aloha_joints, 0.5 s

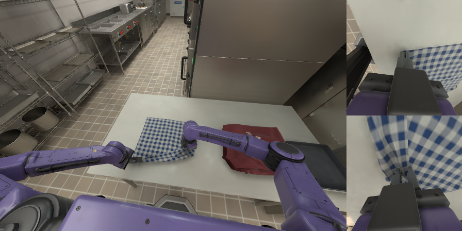R joints 68 25 87 97 -83 -97 -16, 439 -35 14, 0 0 -100, 87 50 0, 20. L joints 86 86 56 141 -111 -75 164, 315 279 28, 18 1 -98, 96 -23 17, 2. Torso joints 829. Base. Head 8 50. Camera 125 11 691, 64 9 -76, 14 -99 0
[1.507, 1.502, 0.973, 2.469, -1.935, -1.307, 2.860, 0.02, 1.180, 0.438, 1.521, 1.691, -1.441, -1.689, -0.281, 0.21, 0.829, 0.000, 0.000, 0.000, 0.139, 0.871]

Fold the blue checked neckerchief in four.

[1.508, 1.500, 0.974, 2.466, -1.930, -1.307, 2.858, 0.00, 1.177, 0.428, 1.519, 1.671, -1.445, -1.681, -0.294, 0.14, 0.828, 0.000, 0.000, 0.000, 0.139, 0.871]
